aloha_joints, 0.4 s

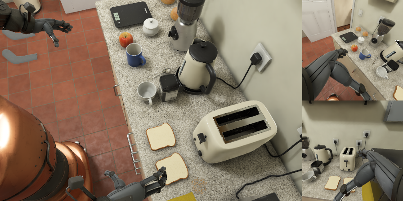R joints 16 13 -13 113 83 37 -72, 512 -280 344, 29 69 -66, 95 -28 13, 81, tips 12 -31 89, 18 110 90, 3 110 91, -11 111 88. L joints -14 -10 -15 146 76 -23 -1, 402 229 324, 62 -49 -61, -32 -87 37, 81, tips 13 31 89, 18 -110 90, 3 -111 91, -11 -111 88. Torso joints 272. Camera 505 -387 921, 16 43 -89, 95 -30 3
[-0.245, -0.169, -0.270, 2.551, 1.321, -0.406, -0.010, 1.00, 0.013, 0.031, 0.089, 0.018, -0.110, 0.090, 0.003, -0.111, 0.091, -0.011, -0.111, 0.088, 0.274, 0.224, -0.235, 1.973, 1.447, 0.649, -1.253, 1.00, 0.012, -0.031, 0.089, 0.018, 0.110, 0.090, 0.003, 0.110, 0.091, -0.011, 0.111, 0.088, 0.272]

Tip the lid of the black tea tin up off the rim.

[-0.239, -0.172, -0.261, 2.547, 1.344, -0.405, -0.031, 1.00, 0.013, 0.031, 0.089, 0.018, -0.111, 0.089, 0.003, -0.111, 0.091, -0.011, -0.111, 0.088, 0.272, 0.221, -0.237, 1.974, 1.444, 0.649, -1.248, 1.00, 0.012, -0.031, 0.089, 0.018, 0.110, 0.090, 0.003, 0.110, 0.092, -0.011, 0.111, 0.088, 0.236]
